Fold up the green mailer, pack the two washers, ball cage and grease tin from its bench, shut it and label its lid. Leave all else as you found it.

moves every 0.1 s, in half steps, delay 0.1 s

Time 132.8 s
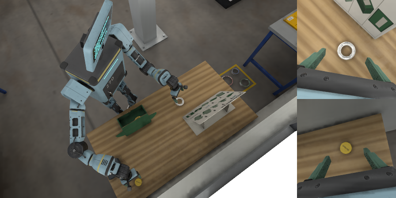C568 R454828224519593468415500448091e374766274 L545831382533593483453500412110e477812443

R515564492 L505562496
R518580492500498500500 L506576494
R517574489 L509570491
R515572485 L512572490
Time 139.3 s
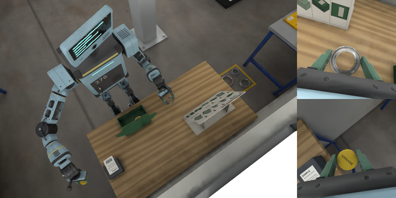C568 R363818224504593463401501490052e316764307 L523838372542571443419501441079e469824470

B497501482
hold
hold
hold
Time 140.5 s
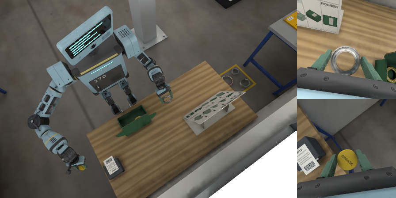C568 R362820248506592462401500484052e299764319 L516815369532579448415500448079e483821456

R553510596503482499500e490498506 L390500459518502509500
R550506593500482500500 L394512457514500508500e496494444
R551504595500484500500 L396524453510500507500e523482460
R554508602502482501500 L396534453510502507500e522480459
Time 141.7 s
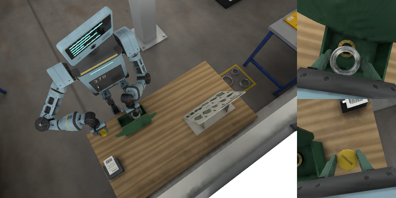C568 R394824307519593467414500450052e307773318 L454828343519593468414500450079e470819421

hold
hold
hold
R500500496 L501498498
hold
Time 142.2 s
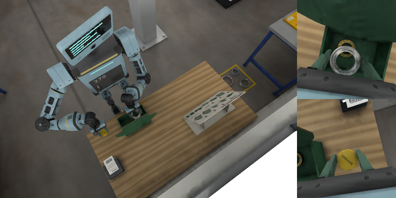C568 R394824307519593468413500450052e307773318 L454828343519593467414500450079e470819422

hold
hold
L506536489
L513574475
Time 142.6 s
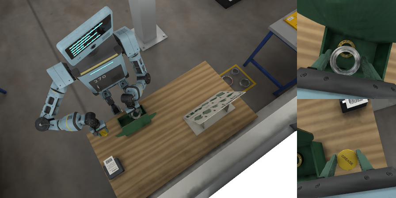C568 R394825306519593468413500450052e307773318 L454828343519593468414500450079e470818421

L515588472
L514580474
L512564482
L507542490
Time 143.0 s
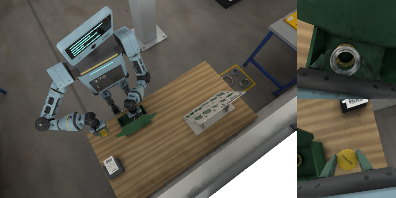C568 R394825306519593468413500450052e307773318 L457845337519593468414500450079e470820425

L504520497
hold
L500500500
hold
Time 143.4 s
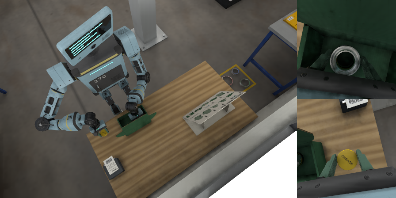C568 R394824306519593468413500450052e307773318 L458851336519593468414500450079e470820426

L498500499500500500514
hold
hold
hold
R507496504 L501492503
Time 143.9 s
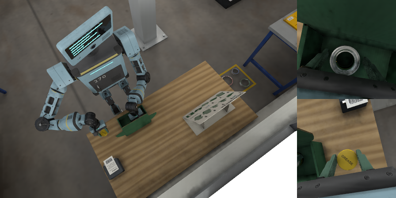C568 R394825306519593468413500450052e307773318 L458851336519593467414500450093e470820425

R539476525 L494454511
R573456550 L488412518
R593460563 L482396529e506490480
R598478566 L487406541
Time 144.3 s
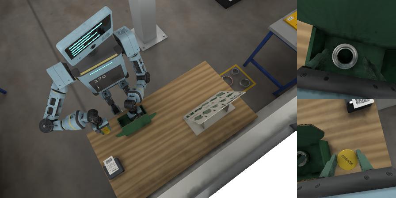C568 R402820312519593468414501450052e316776315 L456841338519593467414500450093e470820424

R597504565e627528496 L530440555
R592526565 L577474564
R589548563 L601490570
R577558555 L604492572
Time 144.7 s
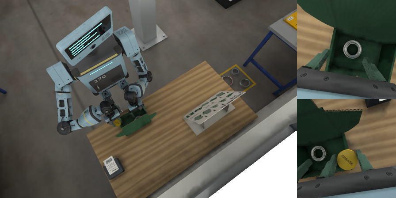C568 R423820326519593468413500450052e344783313 L463827349519593467414500450093e476819428

R544540533 L603490571
R512514511500498500500 L601490570
L599490569e556476587
L593492563e568460589
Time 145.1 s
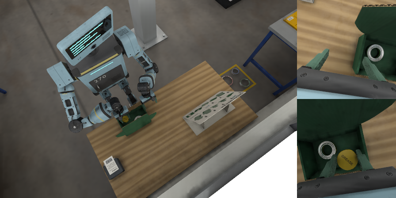C568 R434828333519593467414500450052e355789318 L486825365519593467414500450093e489818446

L559494538e553466558
L520500513500500500500
L500500500
R499498497
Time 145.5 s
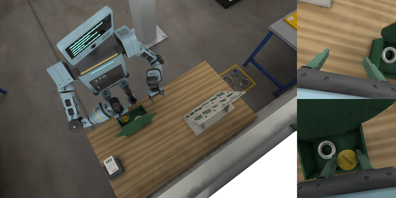C568 R434828334518593467414499449052e355789318 L499824374518593467413499450093e499812458

hold
hold
R503530495
R505558491
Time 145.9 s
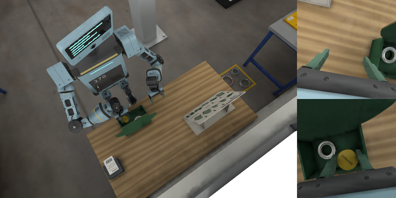C568 R434828333519593467414499449052e355789318 L499824373519593467413500450093e499812458

R506568492e494518511
R509566491
R507566490
R506564492
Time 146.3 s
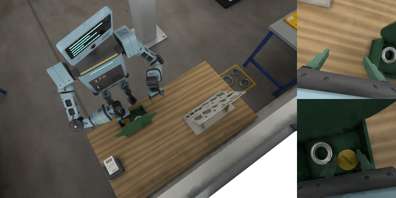C568 R436842331518593467414499450052e354793320 L499824373519593467414500450093e499812458

R506552492
R504538493
R502522496
hold
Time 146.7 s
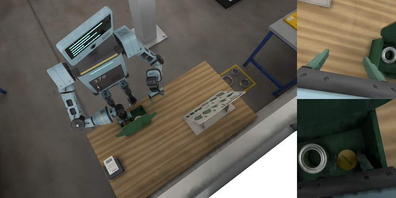C568 R437854329518593467414499449052e354797324 L499824373519593467413500450093e499812458

hold
hold
hold
R500498500500500500515
R500500500500500500514
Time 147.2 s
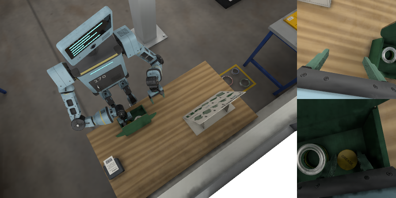C568 R437855329519593467414500449055e354797324 L499824373519593467413500450093e499812458

hold
hold
R500494500 L498500495497506501500
R498464504e500484487 L497504467484532505500
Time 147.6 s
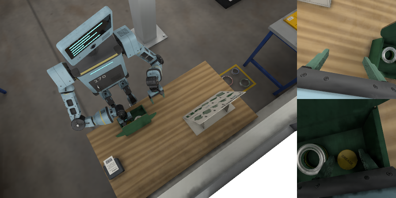C568 R437855329519593467414500449066e354797324 L499824373518593467413499450093e499812458

R495432504e500474479 L495506438470562509500
R494420508e501472480 L489500428463574510500
R493422512e504474484 L488494430460576511500
R492422514e506476485 L489488435460576511500
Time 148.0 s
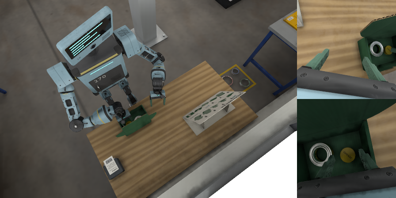C568 R436840331519593467414500449066e354793320 L497825361493583445401488495093e501810462

R486420509e504474484 L494482440459576512500
R466418487e477466474 L500480450459576512500
R442418464e447458467 L507480458462572511500e511492438
R437424453501496498500 L516482466466566509500
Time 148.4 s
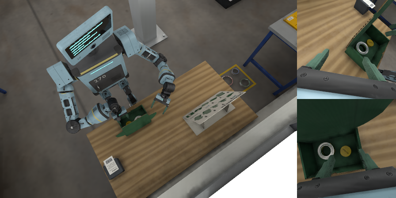C568 R428820329519593467414500449066e349784314 L497821348447561441420488559093e505806453

R444432447500492496500 L523484469468560508500
R457442445498486495500 L531486467473550508500
R474456438496474491500 L539494453484528505500
R488468434496464486500 L544500439493512501500
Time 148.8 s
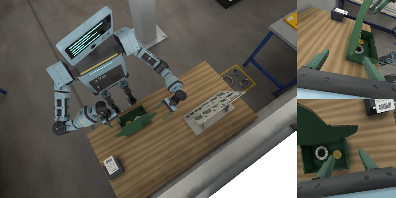C568 R419808319526591469419503441066e336777311 L502818341426548454446498584093e507802438

R495476434496456482500 L539500444496506500500
R502486437496446478500 L521500468
R508492443495440475500e427472513 L506502492501500498500
R513492455494438474500e446474512
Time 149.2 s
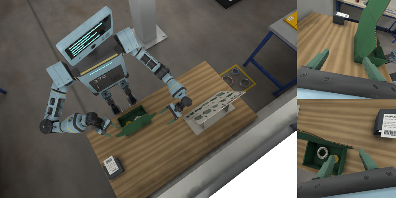C568 R418803305548585480447511416066e318771312 L508818331423546456450500587093e508793421

R513490466493440476500
R512490477493444476500
R513488489495442475500
R519482499494440474500
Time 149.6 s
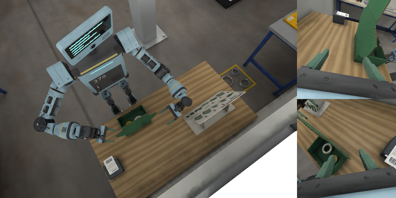C568 R421801298567574503491512401066e309767315 L508818332424547456450500586093e508793421

R520480509492436473500e530540500
R520478522493428471500e547556500
R516480525494434474500e551542498
R509484514495464484500
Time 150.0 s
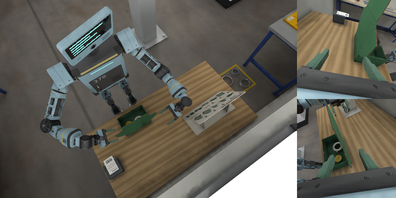C568 R425796301572560536542503409066e315775315 L508818332424547456450500586093e508794421

R502496505
hold
hold
hold
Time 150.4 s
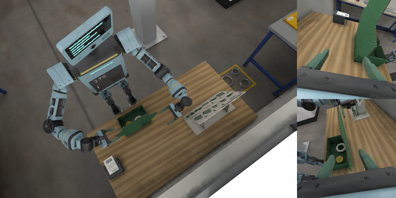C568 R426795302571557541551500414066e319777314 L508818332424547456450500586093e508793421

R518514512500500500494 L492500498500500500467
R535528523 L484500496
R541534529 L481500497
R539530528 L481500497
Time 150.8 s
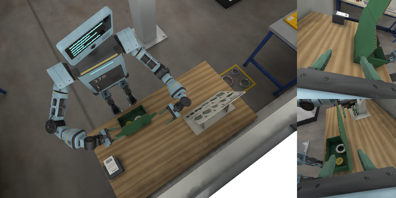C568 R432800306571557542551500414060e323780314 L505818331424547456450500586064e507795422

R539532528 L481500497
R536530526 L482500495
R524518515 L490500497
hold
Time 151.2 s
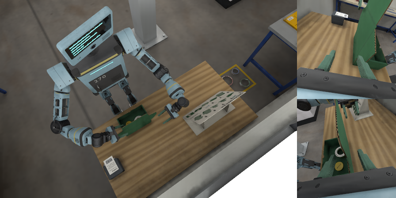C568 R439806311571557542551500414060e328784315 L502818330424547456450500586060e506796423

R500500500
hold
R500500500500500500460
R500500500500500500460
R500500500500500500460
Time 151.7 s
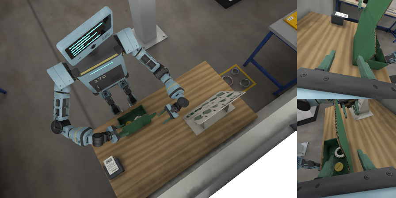C568 R439806311571557542551500414052e328784315 L502818330424547456450500586060e506796423

R500500500500500500460
R500500500500500500470
hold
hold
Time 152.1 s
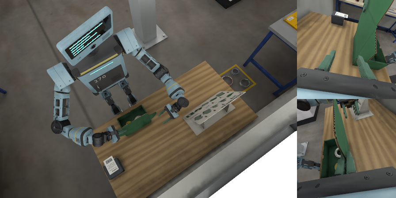C568 R439806311571557541551500414003e328784315 L502818330424547456450500586060e506796423

hold
L497498501
L486498504
L476498510
L469498524
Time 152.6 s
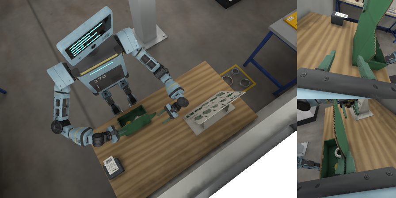C568 R439806311571557541551500414002e328784315 L501818331424547456450500586060e506797424

L464498537
L459500539
L453500532
L448500517
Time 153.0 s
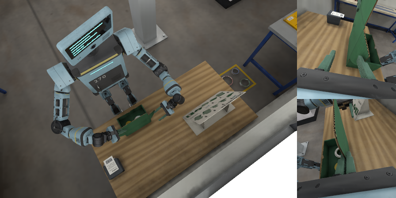C568 R439806311570557542551500414002e328784315 L493817338424547455449500586060e505803433

L444500506
L445500493500500500500
L449500482
L458502473
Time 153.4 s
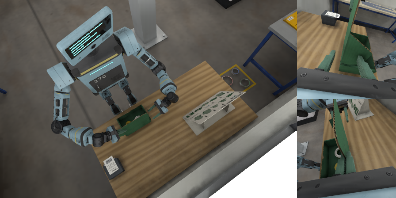C568 R439806311570557542551500414002e329784315 L480817340424547455449500586060e500808437

L467502469
L475504466
L483506468
L490504481
